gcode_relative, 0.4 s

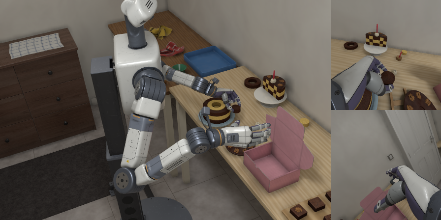R 413 -391 413, 70 66 -28, 71 -67 20, 96, tips 15 -12 123, 21 106 124, 4 106 125, -13 107 122, -28 104 102. L 506 116 121, 41 -57 -71, -82 -58 -1, 26, tips 15 -17 124, 15 -71 125, 7 -44 67, -10 -41 60, -22 -40 54. Base. Camera 37 -1410 1271, 6 81 -59, 99 -13 -9

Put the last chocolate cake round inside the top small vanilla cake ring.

T2 G91 G1 X-53.9 Y65.9 Z-0.6 A0.0 B0.0 C0.0 S10.9
